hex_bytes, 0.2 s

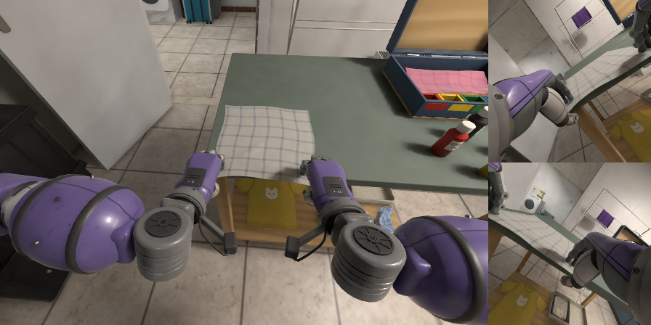R 139 391 250, 2 87 49, 3 -49 87, 30, tips 14 24 125, 21 70 125, 4 69 125, -13 70 122. L -61 392 266, 7 87 49, -12 49 -86, 31, tips 15 -23 124, 21 -69 125, 4 -69 125, -13 -71 122. Base. Head 5 52. Camera 395, 0 79 62, 100 0 0

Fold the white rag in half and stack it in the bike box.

8037F182062781780CAF08008008008008008008008008008008008008028098339C18077FDAC9800800800800800800800800800800800800800800800800800
